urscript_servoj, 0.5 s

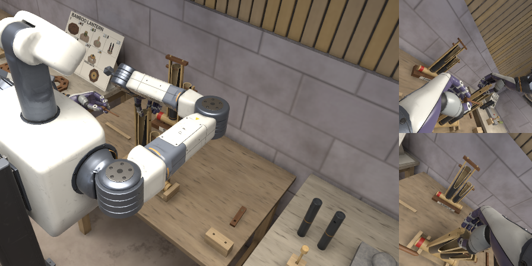R joints 89 2 -92 99 52 -93 97, 496 118 337, 1 0 -100, 100 0 1, 23, tips 15 28 125, 21 66 126, 4 66 125, -12 66 122, -28 68 109. L joints 29 86 -74 108 35 46 116, 420 270 314, 1 -100 1, -100 -1 0, 7, tips 14 -35 124, 21 -57 125, 4 -58 125, -12 -70 122, -28 -72 109. Torso joints 766. Base. Camera -249 -607 1133, 64 41 -65, 61 -79 10
servoj([1.5585, 0.0337, -1.6043, 1.7266, 0.9084, -1.6235, 1.6882]) # right
rq_move(193) # right
set_thumb([0.015, 0.028, 0.125]) # right
set_index([0.021, 0.066, 0.126]) # right
set_middle([0.004, 0.066, 0.125]) # right
set_ring([-0.012, 0.066, 0.122]) # right
set_little([-0.028, 0.068, 0.109]) # right
servoj([0.5143, 1.4977, -1.2920, 1.8769, 0.6127, 0.8023, 2.0159]) # left
rq_move(236) # left
set_thumb([0.014, -0.035, 0.124]) # left
set_index([0.021, -0.057, 0.125]) # left
set_middle([0.004, -0.058, 0.125]) # left
set_ring([-0.012, -0.070, 0.122]) # left
set_little([-0.028, -0.072, 0.109]) # left
set_torso([0.766])
set_base([0.000, 0.000, 0.0000])

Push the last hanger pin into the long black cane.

servoj([1.5590, 0.0331, -1.6042, 1.7264, 0.9089, -1.6244, 1.6883]) # right
rq_move(195) # right
set_thumb([0.015, 0.028, 0.124]) # right
set_index([0.021, 0.066, 0.125]) # right
set_middle([0.005, 0.065, 0.125]) # right
set_ring([-0.013, 0.066, 0.122]) # right
set_little([-0.027, 0.068, 0.109]) # right
servoj([0.5945, 1.3915, -1.2246, 1.8199, 0.5647, 0.6851, 2.1433]) # left
rq_move(255) # left
set_thumb([0.014, -0.042, 0.122]) # left
set_index([0.020, -0.054, 0.124]) # left
set_middle([0.004, -0.054, 0.123]) # left
set_base([0.000, 0.000, -0.0004])
